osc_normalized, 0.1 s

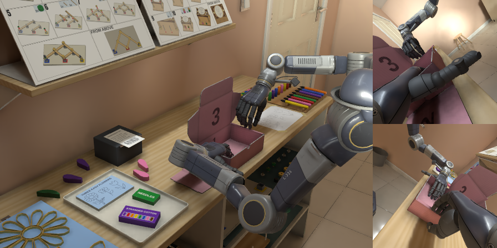R 497 -127 75, 1 21 -98, 3 98 21, 30, tips 15 24 124, 21 69 125, 4 69 125, -12 69 122, -27 72 109. L 499 72 -15, 5 -43 -90, 5 90 -43, 73, tips 123 -24 44, 22 -110 122, 4 -113 124, -13 -111 120, -33 -106 101. Base. Camera -115 1087 727, 54 -72 -44, -80 -60 2

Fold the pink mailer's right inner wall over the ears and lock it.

[0.000, 0.000, 0.000, 0.000, 0.000, 0.000, 0.37, 0.000, 0.000, 0.000, 0.000, 0.000, 0.000, 0.007, -0.005, -0.003, 0.000, 0.000, 0.000, 0.000, 0.000, 0.000, -0.010, 0.031, 0.087, 0.000, 0.000, 0.000, -0.42, 0.000, 0.000, 0.000, -0.006, 0.003, 0.004, -0.001, -0.008, 0.003, 0.000, 0.000, 0.000, 0.000, 0.000, 0.000, 0.000, 0.000, 0.000]
